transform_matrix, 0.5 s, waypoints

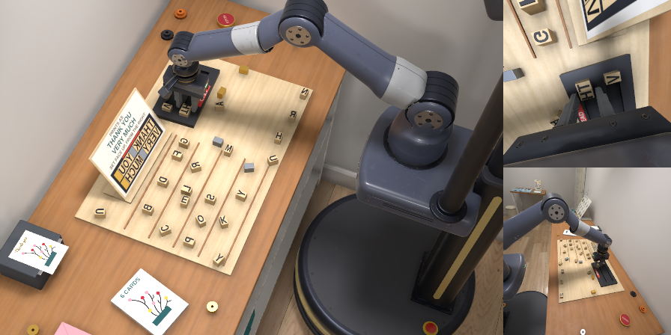R 668 64 41, 1 -1 -100, 100 5 1, 33. Base. Camera 114 1168 1617, 17 -52 -84, -93 -36 4
matrix: -0.049 0.999 0.009 0.668 0.999 0.049 -0.006 0.064 -0.007 0.009 -1.000 0.041; gripper: 0.033
base: 0.000 0.000 0.000

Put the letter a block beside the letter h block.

matrix: -0.369 0.930 0.008 0.623 0.930 0.369 0.002 0.042 -0.001 0.008 -1.000 0.085; gripper: 0.036
